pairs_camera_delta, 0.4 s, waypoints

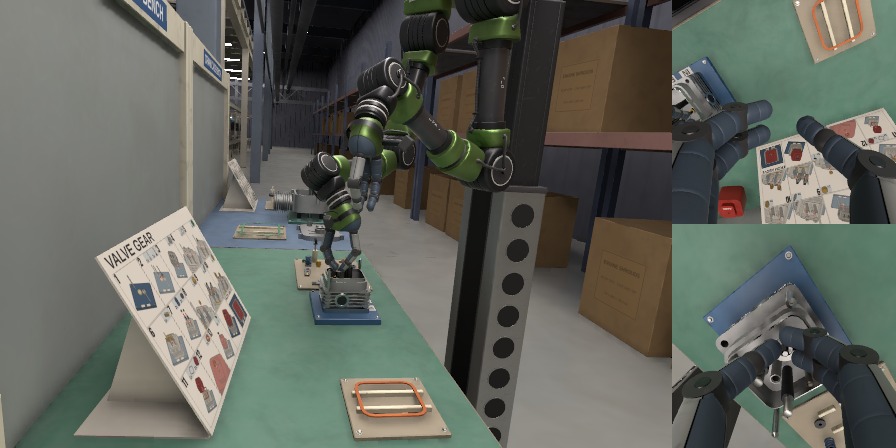R 7 101 1090, -8 99 13, -92 -13 38, 3, tips 0 -11 146, 12 5 145, -12 13 148. L 48 -39 820, -6 98 19, -38 15 -91, 20, tips 0 19 145, 12 -18 146, -12 -18 147. Base. Camera 437, 6 -98 -19

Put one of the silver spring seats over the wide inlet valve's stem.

R: position x=-1 y=+22 z=+4 rotation rx=-0.1 ry=+0.0 rz=+0.1 grip=-3 thumb thumb_x=+0 thumb_y=+5 thumb_z=-2 index index_x=+0 index_y=+0 index_z=+0 middle middle_x=+0 middle_y=-7 middle_z=-3 | L: position x=+0 y=+0 z=+0 grip=-1 thumb thumb_x=+0 thumb_y=+0 thumb_z=+0 index index_x=+0 index_y=+0 index_z=+0 middle middle_x=+0 middle_y=+0 middle_z=+0 | base forward=+0 left=+0 turn_left=+0.0
